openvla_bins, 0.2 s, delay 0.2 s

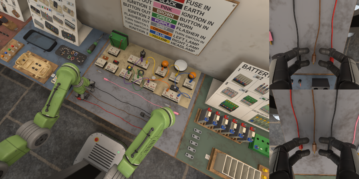R 108 204 739, -1 36 93, 45 -83 33, 22, tips 18 -19 131, 18 19 131, -18 19 131, -18 -19 131. L -291 14 811, 1 34 94, -46 84 -30, 22, tips 18 19 131, 18 -19 130, -18 -19 130, -18 19 130. Base. Camera 790, -1 -34 -94

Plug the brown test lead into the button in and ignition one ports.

127 130 135 128 128 128 45 128 128 128 128 128 128 128 128 128 128 128 128 127 130 135 128 130 134 46 128 128 128 128 128 128 128 128 128 128 128 128 128 128 128
